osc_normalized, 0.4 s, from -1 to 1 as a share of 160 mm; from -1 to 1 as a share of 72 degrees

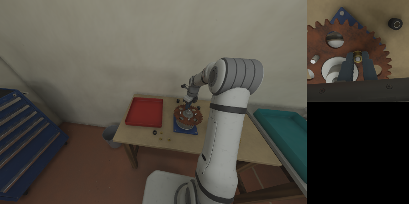R 604 2 146, 0 0 -100, 75 -66 0, 14. Base. Head 10 42. Camera 6 165 703, 73 13 -67, 18 -98 0

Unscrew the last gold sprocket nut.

[0.000, 0.000, 0.000, -0.005, 0.003, 0.711, 1.00, 0.000, 0.000, 0.000, 0.000, 0.000]
